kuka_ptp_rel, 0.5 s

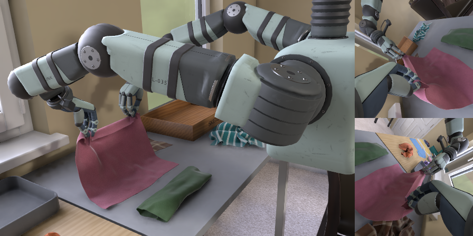R joints 114 10 31 59 -12 -53 -77, 607 -47 902, 4 3 -100, 1 100 3, 0, tips 13 40 101, 18 47 105, 3 49 104, -10 44 102. L joints 111 13 3 46 -62 -53 -45, 600 145 901, 2 -5 -100, -3 100 -5, 0, tips 14 -39 102, 18 -49 105, 3 -48 104, -11 -44 102. Torso joints 643. Base. Camera -79 681 1223, 55 -77 -33, -82 -57 -4

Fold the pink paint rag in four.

R: PTP_REL {A1 3.42, A2 -0.17, A3 0.15, A4 -0.30, A5 -0.01, A6 -0.31, A7 0.70}
L: PTP_REL {A1 4.20, A2 -0.27, A3 -1.51, A4 1.25, A5 -0.87, A6 1.14, A7 0.31}
L: GRIP(0.3)
